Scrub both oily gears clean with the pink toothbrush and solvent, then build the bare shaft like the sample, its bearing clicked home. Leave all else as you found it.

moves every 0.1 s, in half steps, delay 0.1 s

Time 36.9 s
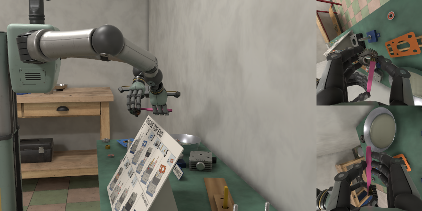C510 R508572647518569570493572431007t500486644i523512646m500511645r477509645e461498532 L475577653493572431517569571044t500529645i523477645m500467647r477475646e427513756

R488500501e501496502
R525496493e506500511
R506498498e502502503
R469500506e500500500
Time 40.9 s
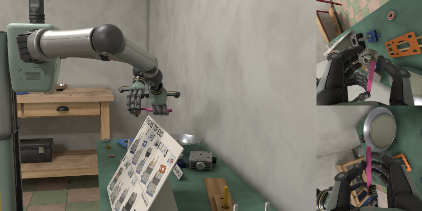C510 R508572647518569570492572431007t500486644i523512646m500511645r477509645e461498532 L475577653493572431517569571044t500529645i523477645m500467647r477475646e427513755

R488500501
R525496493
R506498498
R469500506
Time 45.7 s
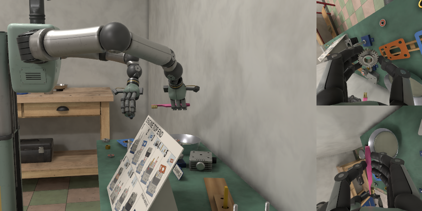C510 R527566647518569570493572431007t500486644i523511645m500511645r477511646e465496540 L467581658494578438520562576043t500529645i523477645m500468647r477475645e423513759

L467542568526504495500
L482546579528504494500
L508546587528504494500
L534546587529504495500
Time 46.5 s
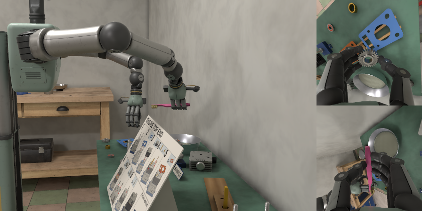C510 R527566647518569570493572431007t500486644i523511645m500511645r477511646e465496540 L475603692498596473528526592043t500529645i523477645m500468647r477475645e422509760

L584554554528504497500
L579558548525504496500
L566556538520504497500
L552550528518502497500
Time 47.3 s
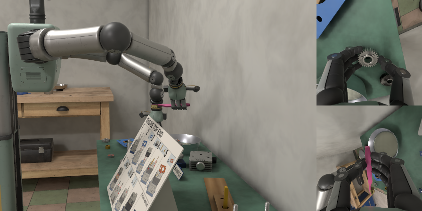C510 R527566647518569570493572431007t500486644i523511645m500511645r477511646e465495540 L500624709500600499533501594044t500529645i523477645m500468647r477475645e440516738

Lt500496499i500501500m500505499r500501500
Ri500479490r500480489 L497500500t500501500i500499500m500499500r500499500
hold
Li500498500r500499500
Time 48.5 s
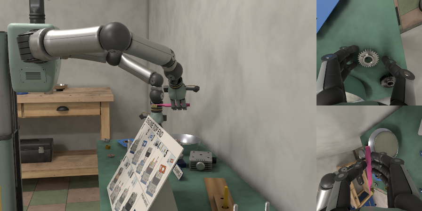C510 R527566647518569570493572431007t500486644i523511645m500511645r477510646e465496540 L500625709500600500533500594070t500540645i523463646m500452647r477462647e440517737

Li500497500m500506500
Li500497500m500507500
hold
Li500498501m500503500
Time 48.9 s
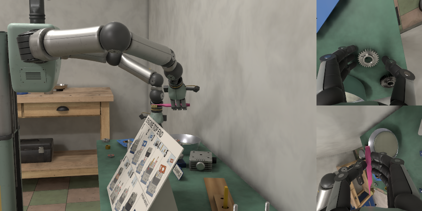C510 R527566647518569570493572431007t500486644i523511645m500511645r477510646e465496540 L500625709500600500533500594065t500540645i523460646m500457646r477461646e440517737

L498496501t500503500i500496501m500500501r500498500
L496480505500496500500t500506500i500493500m500495500r500494500
L497462512500486500500t500508500i500492500m500493500r500492500
L497442532500464500500i500496500m500495500
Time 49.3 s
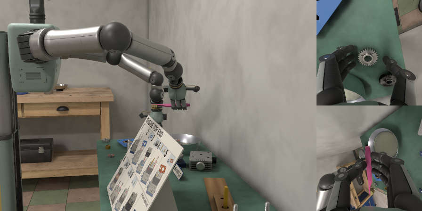C510 R527566647518569570493572431007t500486644i523511645m500511645r477510646e465496540 L500623709500600500531500595070t500543645i523455647m500456647r477458646e440517737

L496428554500438500500m500498500e483470533
L497424578500414500500e478458537
L495428589500398500500e478454534
L495434592500396500500e481448527
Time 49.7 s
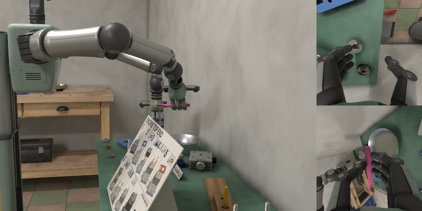C510 R527566647518569570493572431007t500486644i523511645m500511645r477510646e465496540 L500608722500600500481500598078t500548645i523453647m500453647r477453646e436510745

L497440588499400498500e480454523
L497456562499426498500e486472511
L496472541498452501500e499480498
L497484520501476502500
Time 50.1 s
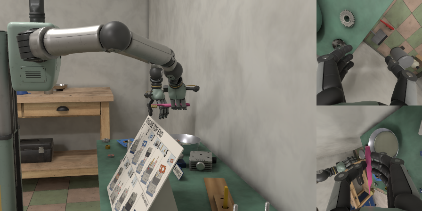C510 R527566647518569570493572431007t500486644i523511645m500511645r477510646e465495540 L499598739501600500426501567078t500548645i523453647m500453647r477453646e431500752

hold
L496500498500500500500
hold
B500499499
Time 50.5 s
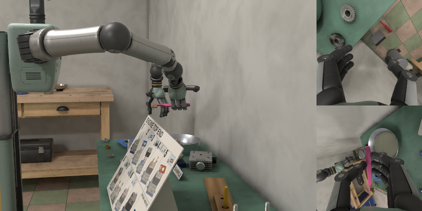C510 R527566647518569570493572431007t500486644i523511645m500511645r477510646e465496540 L499596740500600500421500562078t500548645i523453647m500453647r477453646e430498752

B501491489
B502478472
B502465455
B502457445
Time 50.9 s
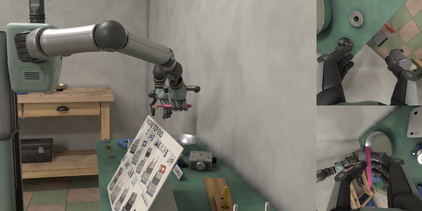C510 R529565635522569569490572431007t500486644i523511645m500511645r477510646e463496532 L506597729500600499425501566078t500548645i523453647m500453647r477453646e436498746

B502457446
B502466457
B501480475
hold
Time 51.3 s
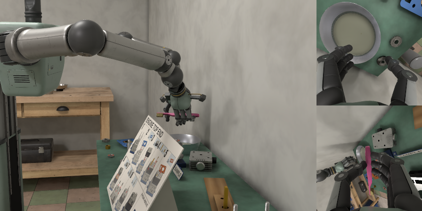C510 R531566589531568566480573435007t500486644i523511645m500511645r477510646e450496501 L522596686500600501435499576078t500548645i523453647m500453647r477453646e455498716

hold
hold
hold
hold
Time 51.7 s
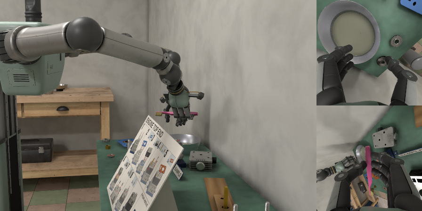C510 R530565593531569565480572433007t500486644i523511645m500511645r477510646e449495499 L522597690500600499435501576078t500548645i523453647m500453647r477453646e456498714

hold
hold
hold
hold
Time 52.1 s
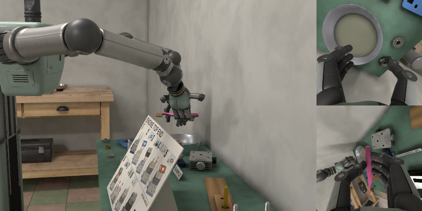C510 R530566590532569565480572434007t500486644i523511645m500511645r477510646e448496498 L522596687500600500436500576078t500548645i523453647m500453647r477453646e457498713

hold
L499498508500496500500
L501498522500490500500
L503498540500484500500
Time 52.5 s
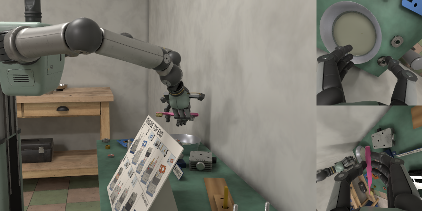C510 R530566591532569565480572434007t500486644i523511645m500511645r477510646e449496498 L522596689500600500434500575078t500548645i523453647m500453647r477453646e457498713

R497498500 L504502558500476500500
L507516572500468500500
L509528581500462500500
L508542577500462500500
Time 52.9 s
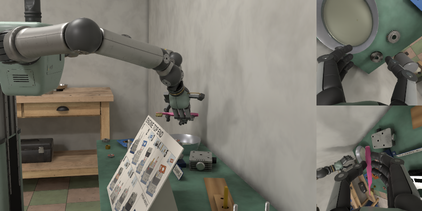C510 R530566591532569565480572434007t500486644i523511645m500511645r477510646e448496498 L524599703500600500420500560078t500548645i523453647m500453647r477453646e455501715

L508548567500464500500
L506550551500470500500
L504546535502476499500
L500536520502484499500
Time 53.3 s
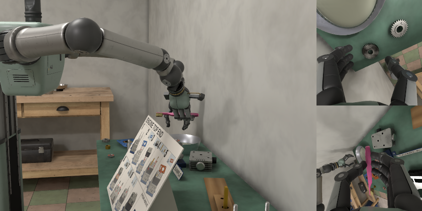C510 R531566591532569565480572434007t500486644i523511645m500511645r477510646e448496498 L527609716499600500408500539078t500548645i523453647m500453647r477453646e457509713

L497526510502492499500
L495512504
Ri500480490r500479489 L497502500499498498500
hold
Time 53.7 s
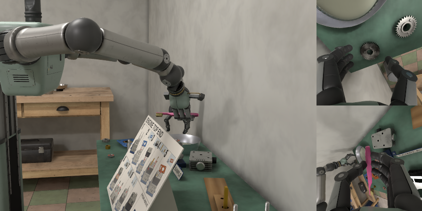C510 R530566591532569565480572434007t500486644i523511645m500511645r477510646e448496498 L527615718500600500406500533078t500548645i523453647m500453647r477453646e458514711

L496498498500500500500
hold
hold
hold
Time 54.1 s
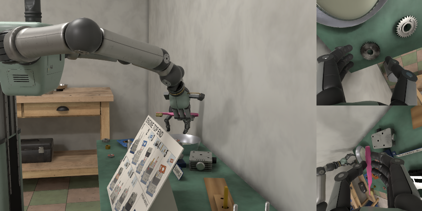C510 R531566591532569565480572434007t500486644i523511645m500511645r477510646e448496498 L527615718500600500406500533078t500548645i523453647m500453647r477453646e458514710

L494496499
L494502499t500497500i500503500m500503500r500503500
L494512499t500496500i500501500m500501500r500502500
L496528501t500490500i500504500m500504500r500505500
L496540501t500499500i500502500m500502500r500501500
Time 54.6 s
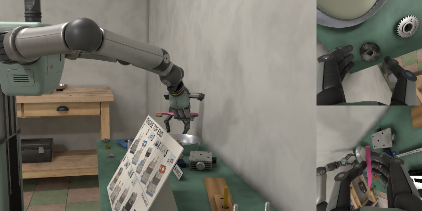C510 R530566591532569565480572434007t500486644i523511645m500511645r477510646e448496498 L527617718500600500406500533074t500546645i523454647m500454647r477455646e458515710

L494542502t500495500i500504500m500505500r500504500
L494532502t500503500i500501500m500501500r500499500
L494518502r500499500
Li500499500m500499500
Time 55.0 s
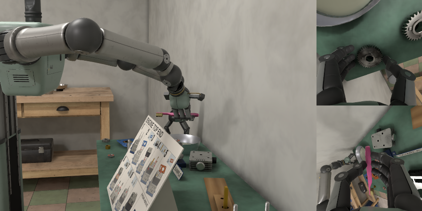C510 R531566591532569565480572434007t500486644i523511645m500511645r477510646e448496498 L527625719500600500406500533068t500543645i523457647m500457647r477457646e459521705

Lm500499500
hold
Lt500496500i500504500m500504500r500504500
Lt500493500i500507500m500507500r500507500
Lt500490500i500510500m500510500r500510500
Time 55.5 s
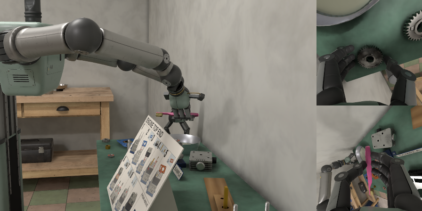C510 R530566591532569565480572434007t500486644i523511645m500511645r477510646e448496498 L527625719500600500406500533068t500544645i523458647m500458647r477458646e459522704

Li500511500m500511500r500511500
Lt500497500i500500499m500501500r500501500
Lt500490498i500501499m500505499r500501500
Lt500483496i500504499m500509498r500504499
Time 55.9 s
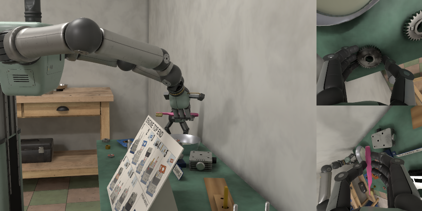C510 R530566591532569565480572434007t500486644i523511645m500511645r477510646e448496498 L527625719500600500406500533060t500539645i523466646m500462647r477466646e459522705

Lt500482496i500506499m500511498r500506499
Lt500480496i500510499m500517498r500509499
Lm500520497
Lt500481496i500510499
hold
L493498498
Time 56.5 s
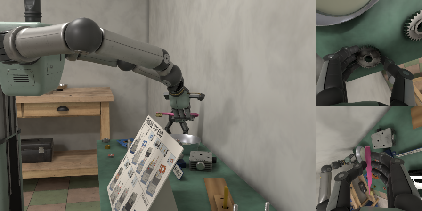C510 R530566591532569565480572434007t500486644i523511645m500511645r477510646e448496498 L527625719500600500406500533057t500536645i523468646m500461647r477471646e459522705

hold
hold
L491498494
L490498493
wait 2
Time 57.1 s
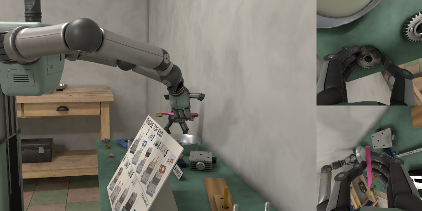C510 R530566591532569565480572434007t500486644i523511645m500511645r477510646e448496498 L527625719500600500406500533057t500536645i523468646m500461647r477471646e459521706

hold
R496492501 L493486498
R495484504 L493472498
R492470506 L496450498e497464515
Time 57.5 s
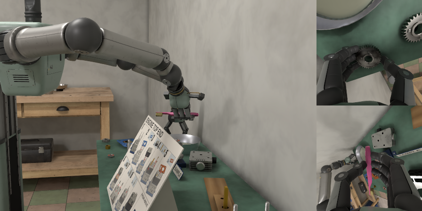C510 R530565591532569565480572434007t500486644i523511645m500511645r477510646e448495498 L526624718500600500406500533057t500536645i523468646m500461647r477471646e459521707

R487462510 L492434493500504500500
R487456510 L485422481497508500500
R488458511500498500500 L481416465494514502500
R492468509 L476418448490522503500
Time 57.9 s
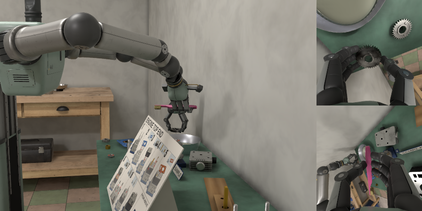C510 R529557593532569565480572434007t500486644i523511645m500511645r477510646e448492498 L525611716500600499407501537057t500536645i523468646m500461647r477471646e456511714

R494480505 L471424432487528502500
R496490501 L460438415484534502500
L455450401481540502500e488462514
L454464394478544501500e495470506
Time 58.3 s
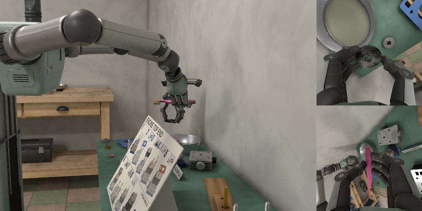C510 R528554595531569565480572434007t500486644i523511645m500511645r477510646e447490498 L518596700497599489418504556057t500536645i523468646m500461647r477471646e451502722

L451470386477544500500e495484506
L450480385476544498500e498498504
L448488386476544495500e500504500
Ri500481491r500479488 L451494386475544494500
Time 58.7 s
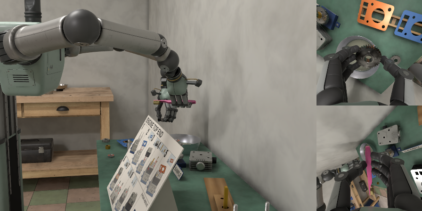C510 R528553594531569566480572434007t500486644i523511645m500511645r477510646e447490498 L508591676492596474440516579057t500536645i523468646m500461647r477471646e449498724

L450496388474542492500
L451492386473542491500
L452484391473542488500
L454472394473540488500
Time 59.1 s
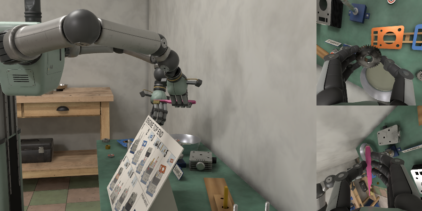C510 R528554594531569566480572434007t500486644i523511645m500511645r477510645e447490498 L497590651487591460470535589057t500536645i523468646m500461647r477471646e449501724

L455460398473538485500
L455446401472538483500
L457434407471538482500
L464430417474534482500
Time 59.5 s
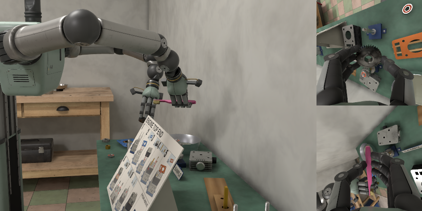C510 R528554594531569566480572434007t500486644i523511645m500511645r477510645e447490498 L488580629484583447500554584057t500536645i523468646m500462647r477471646e450502723

L466430423475532484500e512484489
L472440436479526486500
L477452450483520488500
L483466465487514490500
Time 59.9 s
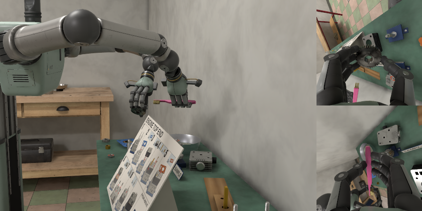C510 R528554594531569566480572434007t500486644i523511645m500511645r477510645e447490498 L481567613480575437524566571057t500536645i523469646m500462647r477471646e452500721

R496498501 L487478480491508494500
R486500505 L493488490495504496500
R474500509
R457502516
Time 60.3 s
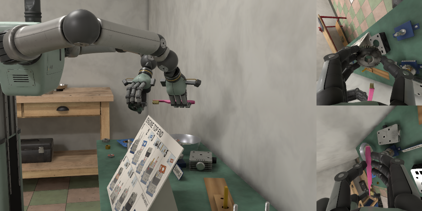C510 R526554595531569566480572434007t500486644i523511645m500511645r477510645e447490498 L480563609480573434531568566057t500536645i523469646m500462647r477471646e452499720

R443502518
R437502520
R439502522
R451502518
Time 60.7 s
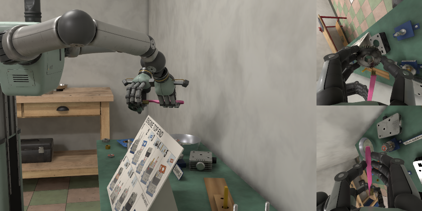C510 R515555599531569565480572434007t500486644i523511645m500511645r477510645e445491495 L480563609480573434531568566057t500536645i523469646m500462647r477471646e452500720

R468502511501500502500
R484500505
R492500503
hold
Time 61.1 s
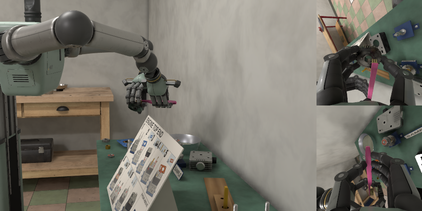C510 R509555601531569566480572434007t500486644i523511645m500511645r477510645e443491493 L480563609480573434531568566057t500536645i523469646m500462647r477471646e452500720

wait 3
L500496503
hold
R497498500 L500498503
L498498501
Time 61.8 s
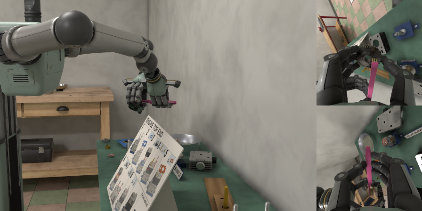C510 R509555601531569566480572434007t500486644i523511645m500511645r477510645e444491493 L480563609480573434531568566057t500536645i523469646m500462647r477471646e452499720

hold
hold
R498502497e501496502
R500508493
R500512487
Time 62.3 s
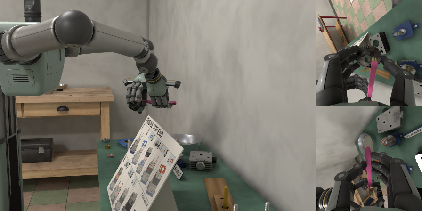C510 R509556601531569566480572434007t500486644i523511645m500511645r477510645e443491493 L480563609480573434531568566057t500536645i523469646m500462647r477471646e452499720

R501514484
R499514486
R497510490
R498506494t500534479i500479490m500478488r500481490
